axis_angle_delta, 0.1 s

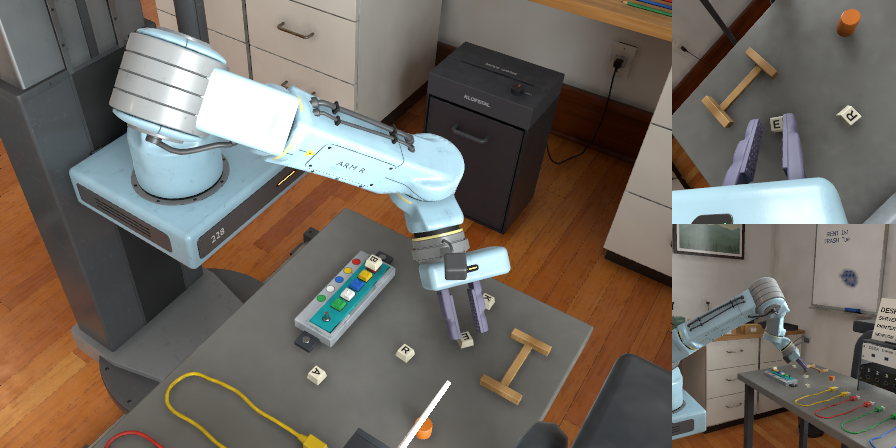R 631 -79 845, 56 -42 -71, -60 -80 -1, 24. Camera 820 -597 1529, -42 59 -69, 81 58 0

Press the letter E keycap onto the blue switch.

position: 0.1 -0.1 -0.3; rotation: -0.13 -0.95 0.27 0.1
